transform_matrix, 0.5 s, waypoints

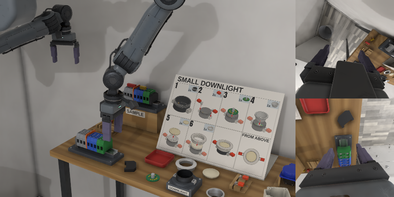R 98 -375 113, -2 6 -100, -98 21 3, 70. L 460 -54 268, 0 0 -100, 0 -100 0, 94. Base. Camera -1054 -744 707, 91 19 -36, 20 -98 0
right matrix: -0.215 -0.976 -0.018 0.098 -0.975 0.214 0.055 -0.375 -0.050 0.029 -0.998 0.113; gripper: 0.070
left matrix: 1.000 0.000 0.000 0.460 0.000 -1.000 0.000 -0.054 0.000 0.000 -1.000 0.268; gripper: 0.094
base: 0.000 0.000 0.000

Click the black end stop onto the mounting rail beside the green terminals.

right matrix: 0.193 -0.980 -0.056 0.064 -0.953 -0.201 0.227 -0.445 -0.234 0.009 -0.972 0.052
